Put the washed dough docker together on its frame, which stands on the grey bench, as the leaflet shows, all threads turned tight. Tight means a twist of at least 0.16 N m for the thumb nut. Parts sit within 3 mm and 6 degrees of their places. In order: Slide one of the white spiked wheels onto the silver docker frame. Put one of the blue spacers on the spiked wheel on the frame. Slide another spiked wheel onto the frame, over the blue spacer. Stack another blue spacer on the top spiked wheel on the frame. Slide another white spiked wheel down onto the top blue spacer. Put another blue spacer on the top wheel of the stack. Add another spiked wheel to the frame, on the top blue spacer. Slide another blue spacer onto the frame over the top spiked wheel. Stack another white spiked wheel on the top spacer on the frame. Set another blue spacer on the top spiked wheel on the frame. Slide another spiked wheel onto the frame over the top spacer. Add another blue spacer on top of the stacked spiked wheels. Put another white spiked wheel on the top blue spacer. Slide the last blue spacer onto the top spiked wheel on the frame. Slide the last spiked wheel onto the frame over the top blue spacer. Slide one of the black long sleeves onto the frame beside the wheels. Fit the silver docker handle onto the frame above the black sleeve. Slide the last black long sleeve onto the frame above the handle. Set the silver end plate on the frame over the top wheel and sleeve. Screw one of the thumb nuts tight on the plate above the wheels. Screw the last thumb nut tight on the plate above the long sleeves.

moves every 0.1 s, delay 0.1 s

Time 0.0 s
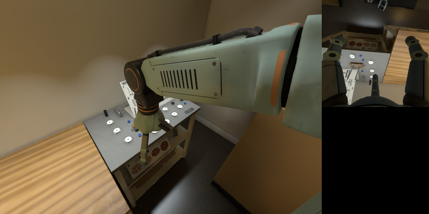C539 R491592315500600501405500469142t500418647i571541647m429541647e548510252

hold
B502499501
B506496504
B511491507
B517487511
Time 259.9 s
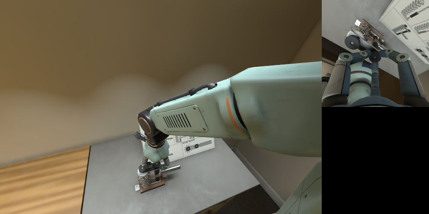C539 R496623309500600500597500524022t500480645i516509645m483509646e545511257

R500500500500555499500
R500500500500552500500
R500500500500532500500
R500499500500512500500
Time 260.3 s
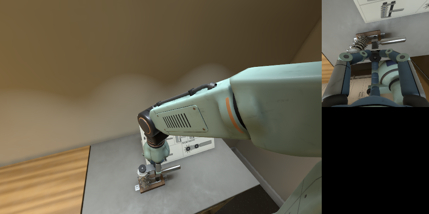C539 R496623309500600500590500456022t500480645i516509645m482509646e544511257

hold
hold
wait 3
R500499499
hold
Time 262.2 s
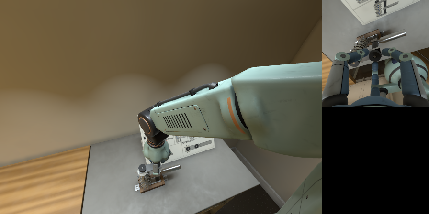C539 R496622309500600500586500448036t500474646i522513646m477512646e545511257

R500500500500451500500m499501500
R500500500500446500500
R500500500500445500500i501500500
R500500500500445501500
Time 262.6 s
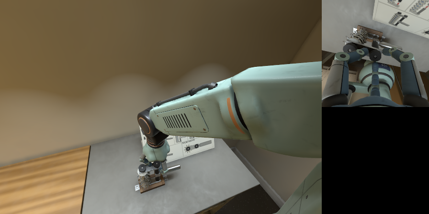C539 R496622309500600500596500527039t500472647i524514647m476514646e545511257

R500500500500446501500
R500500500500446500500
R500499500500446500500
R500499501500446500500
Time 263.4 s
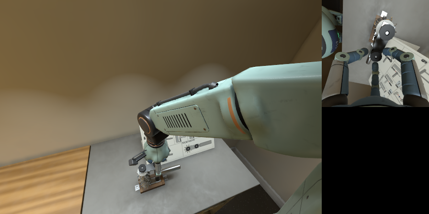C539 R496622309500600500467500594040t500472647i524514647m476514646e545511257

R500500500500446501500
R500500500500446501500
R500500500500446500500
R500500500500446500500
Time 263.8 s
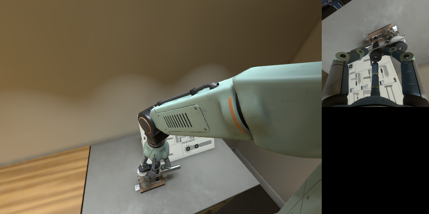C539 R496622309500600500409500541040t500472647i524514647m476514646e545511257

R500500500500458500500
R500500500500479500500
hold
hold
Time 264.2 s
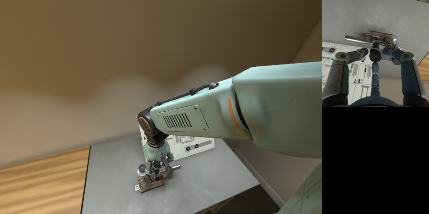C539 R496622309500600500400500504040t500472647i524514647m476514646e545511257

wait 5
R501501500t500512500i489494500m510495500
hold
R500500500t500512500i489494500m510494500
Rt500501499i498499499m502499499
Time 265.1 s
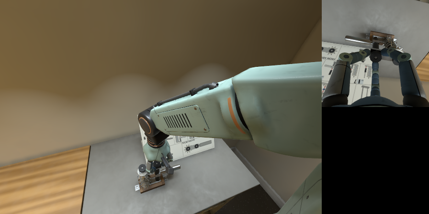C539 R496622309500600500400500504026t500481647i518511648m481511648e545511257

Rt500507496i490494494m510494495
Rt500513493i482490489m518490490
Rt500518491i476487485m524487486
Ri477487486m523487486
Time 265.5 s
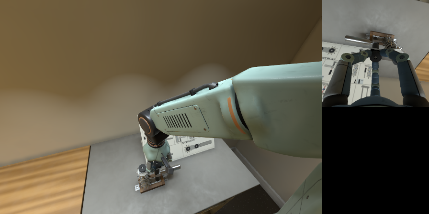C539 R496622309500600500400500504023t500482646i517510647m482511647e545511257

R500500500500512500500
R499500500500533500500
R499500500500549500500m521486487
R500501500500554500500
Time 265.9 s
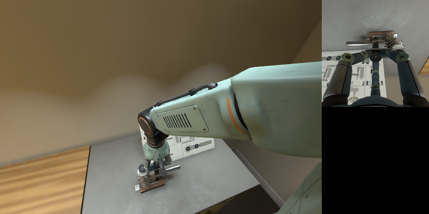C539 R496622309500600500406500535023t500482646i517510647m483511646e544511257

R500501500500555500500
R500500500500555499500
R500500500500555499500
R500500500500554500500
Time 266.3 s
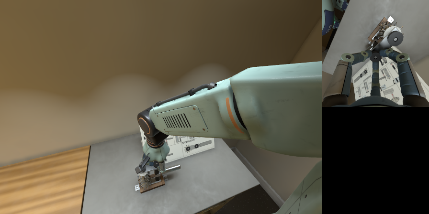C539 R496622309500600500462500592023t500482646i517510647m483511646e544511257

R500500500500554500500
R501500500500555500500
R501500500500549500500
R500500500500538500500i476490487m519485488
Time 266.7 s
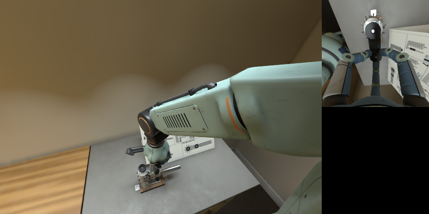C539 R496623309500600500540500592023t500482646i519507647m484512646e544511257

R500500500500530500500i474493486m516484488
R500500500500527499500
R500500500500527499500i471495486m513483490
R500501501500527500500i469497486m512484491
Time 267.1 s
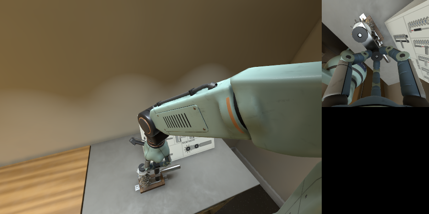C539 R496623309500600500575500566022t500483646i523505647m487511645e544511257

R500501501500527500500
R501500500500528499500i468498485m511483491
R501500500500522499500t501516492i467500485m510483491
R501501501500511500500t501516491i468502485m513480489
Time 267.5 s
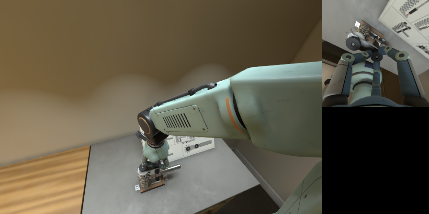C539 R496622309500600500595500532021t500484646i520503646m485513646e544511257

Rt501515492i470504487m515478488
hold
Rt501515492i470506487m515476487
Rt501508497i486498495m510490495
Rt500500499i500499500m501500500
Rt500498500i502501500m498501500
Rt500496500i503503500m496501500
Rt500489500i508509500m489503500
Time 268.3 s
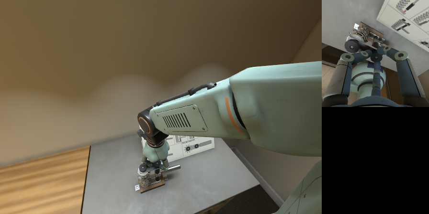C539 R496623310500600500596500527025t500481646i521502646m484515646e544511257

Rt500479500i515516500m484506500
Rt500481500i511514500m487504500
Rt500490500i506509500
Rt500498500i501504500
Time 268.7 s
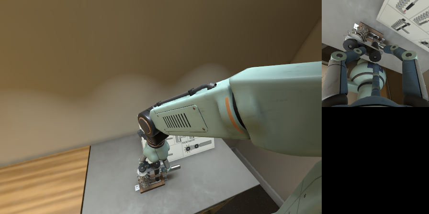C539 R496623310500600500596500527058t500463646i533516646m469519646e544511257

hold
Rt500499501
Rt500498501
R499496499
R499490499
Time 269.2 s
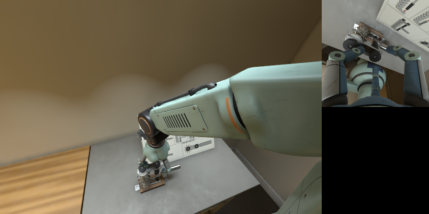C539 R496623310500600500596500527059t500463646i533518646m468519646e544511257

R500482498
R502473495
R504467489t500501500
R506465481t500501500
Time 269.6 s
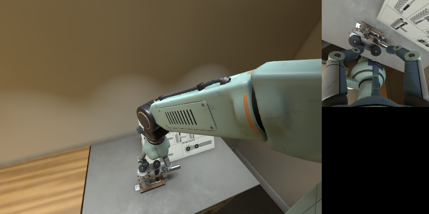C539 R496613308500600500596500527060t500461647i533518646m468519646e550510251

R507466478
R507471478
R506477481
R505482485
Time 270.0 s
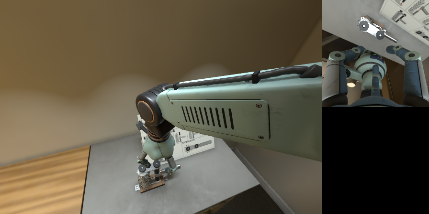C539 R499601300500600501596500527059t500462647i533518646m468519646e558510243

R504488490
R502495496
hold
hold
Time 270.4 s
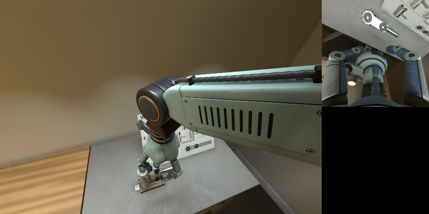C539 R500595295500600500596500527059t500462647i533518646m468519646e563511239

hold
hold
hold
hold
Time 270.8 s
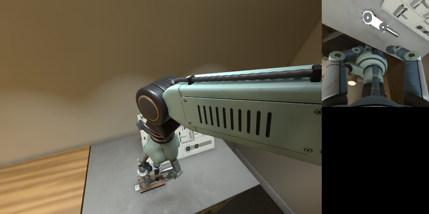C539 R500596295500600500596500527059t500462647i533518646m468519646e563511239

hold
hold
hold
hold
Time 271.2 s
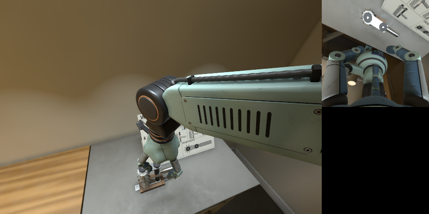C539 R500596295500600500596500527059t500462647i533518646m468519646e563511239

hold
hold
hold
hold
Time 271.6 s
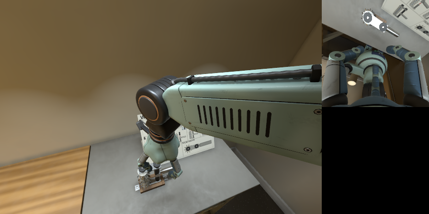C539 R500596295500600500596500527059t500462647i533518646m468519646e563511239

done
